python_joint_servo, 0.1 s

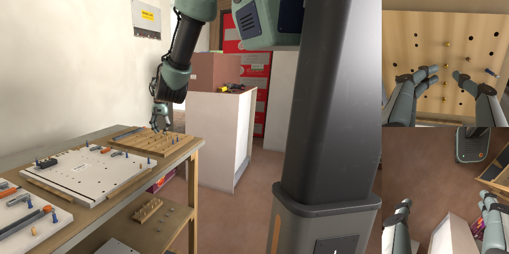R joints -16 87 130 78 -80 -50, 352 -380 279, 0 0 -100, 0 100 0, 126, tips 0 -75 146, 12 74 147, -12 74 147. L joints 22 14 70 13 -88 48, 551 353 72, 8 1 -100, -60 -79 -6, 26, tips 0 22 146, 12 -21 147, -12 -21 147. Torso joints 900. Base. Camera -464 361 393, 95 -15 -29, -16 -99 0
right.servo_j([-0.273, 1.526, 2.264, 1.361, -1.390, -0.864])
right.gripper.move(0.126)
right.move_thumb(0.000, -0.075, 0.146)
right.move_index(0.012, 0.074, 0.147)
right.move_middle(-0.012, 0.074, 0.147)
left.servo_j([0.386, 0.249, 1.215, 0.225, -1.530, 0.833])
left.gripper.move(0.026)
left.move_thumb(0.000, 0.022, 0.146)
left.move_index(0.012, -0.021, 0.147)
left.move_middle(-0.012, -0.021, 0.147)
torso.move(0.900)
base.move(0.000, 0.000, 0.000)

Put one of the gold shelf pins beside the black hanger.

right.servo_j([-0.273, 1.525, 2.264, 1.361, -1.390, -0.865])
left.servo_j([0.387, 0.246, 1.209, 0.223, -1.520, 0.833])
left.move_thumb(0.000, 0.022, 0.145)
